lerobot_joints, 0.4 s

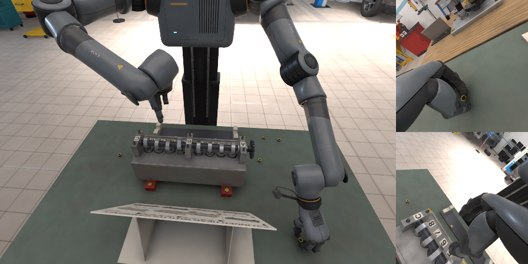R joints 77 48 -85 92 -71 103 36, 403 -101 294, 2 1 -100, -92 -40 -2, 60, tips 17 11 124, 27 88 125, 6 88 125, -13 40 67. L joints 40 36 -47 27 -129 24 -154, 664 385 9, 0 0 -100, -93 -36 0, 12, tips 17 -31 124, 25 -60 125, 6 -58 125, -13 -40 67. Torso joints 831. Base. Camera 912 86 704, -72 -8 -69, -9 100 -2
{"right_j1.pos": 77.4, "right_j2.pos": 47.6, "right_j3.pos": -84.9, "right_j4.pos": 92.5, "right_j5.pos": -71.3, "right_j6.pos": 103.0, "right_j7.pos": 36.4, "right_grip.pos": 63, "right_thumb_x.pos": 16.8, "right_thumb_y.pos": 11.3, "right_thumb_z.pos": 123.5, "right_index_x.pos": 27.3, "right_index_y.pos": 88.1, "right_index_z.pos": 124.5, "right_middle_x.pos": 5.6, "right_middle_y.pos": 87.5, "right_middle_z.pos": 124.6, "right_ring_x.pos": -13.1, "right_ring_y.pos": 40.3, "right_ring_z.pos": 66.6, "left_j1.pos": 40.4, "left_j2.pos": 36.2, "left_j3.pos": -47.1, "left_j4.pos": 26.8, "left_j5.pos": -128.6, "left_j6.pos": 24.1, "left_j7.pos": -154.0, "left_grip.pos": 12, "left_thumb_x.pos": 16.7, "left_thumb_y.pos": -30.6, "left_thumb_z.pos": 123.9, "left_index_x.pos": 24.7, "left_index_y.pos": -59.8, "left_index_z.pos": 124.6, "left_middle_x.pos": 5.6, "left_middle_y.pos": -57.7, "left_middle_z.pos": 125.1, "left_ring_x.pos": -13.1, "left_ring_y.pos": -40.2, "left_ring_z.pos": 66.5, "t1.pos": 830.8, "forward.pos": 0.0, "left.pos": 0.0, "turn_left.pos": 0.0}

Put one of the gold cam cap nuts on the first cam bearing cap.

{"right_j1.pos": 82.4, "right_j2.pos": 65.2, "right_j3.pos": -94.6, "right_j4.pos": 111.7, "right_j5.pos": -87.4, "right_j6.pos": 103.1, "right_j7.pos": 6.1, "right_grip.pos": 29, "right_thumb_x.pos": 16.8, "right_thumb_y.pos": 25.1, "right_thumb_z.pos": 123.5, "right_index_x.pos": 25.5, "right_index_y.pos": 68.6, "right_index_z.pos": 124.6, "right_middle_x.pos": 5.6, "right_middle_y.pos": 68.5, "right_middle_z.pos": 124.7, "right_ring_x.pos": -13.1, "right_ring_y.pos": 40.2, "right_ring_z.pos": 66.7, "left_j1.pos": 40.3, "left_j2.pos": 36.4, "left_j3.pos": -47.3, "left_j4.pos": 27.4, "left_j5.pos": -129.2, "left_j6.pos": 24.2, "left_j7.pos": -153.1, "left_grip.pos": 0, "left_thumb_x.pos": 16.4, "left_thumb_y.pos": -35.2, "left_thumb_z.pos": 123.5, "left_index_x.pos": 24.0, "left_index_y.pos": -53.0, "left_index_z.pos": 124.7, "left_middle_x.pos": 5.6, "left_middle_y.pos": -51.7, "left_middle_z.pos": 124.0, "left_ring_x.pos": -13.1, "left_ring_y.pos": -40.2, "left_ring_z.pos": 66.7, "t1.pos": 829.6, "forward.pos": 0.0, "left.pos": 0.0, "turn_left.pos": 0.0}
